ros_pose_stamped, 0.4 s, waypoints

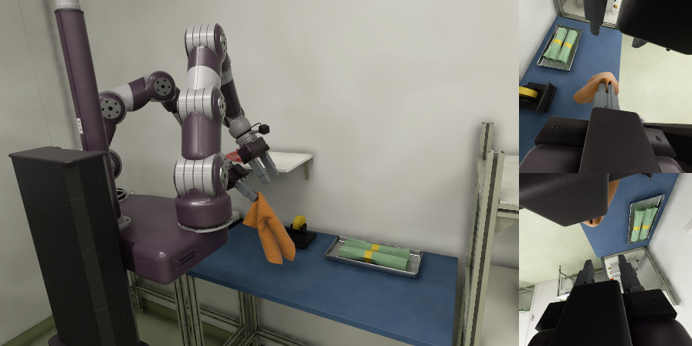R 385 -181 1177, 8 -50 -86, 100 0 10, 46. L 385 -117 1103, 1 -79 -61, -100 -1 0, 3. Base. Camera -502 -695 1480, 82 51 -27, 51 -86 -6
right_pose: {position: {x: 0.3847, y: -0.1806, z: 1.1774}, orientation: {x: 0.693, y: 0.671, z: -0.151, w: 0.217}}
right_gripper: {position: 0.0459}
left_pose: {position: {x: 0.3848, y: -0.1169, z: 1.1029}, orientation: {x: 0.637, y: -0.632, z: 0.314, w: 0.312}}
left_gripper: {position: 0.0030}
base: {forward: 0.0000, left: 0.0000, turn_left: 0.000}

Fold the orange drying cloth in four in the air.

right_pose: {position: {x: 0.3791, y: -0.2204, z: 1.1987}, orientation: {x: 0.702, y: 0.697, z: -0.090, w: 0.115}}
right_gripper: {position: 0.0549}
left_pose: {position: {x: 0.3803, y: -0.0946, z: 1.1281}, orientation: {x: 0.675, y: -0.668, z: 0.221, w: 0.221}}
left_gripper: {position: 0.0053}
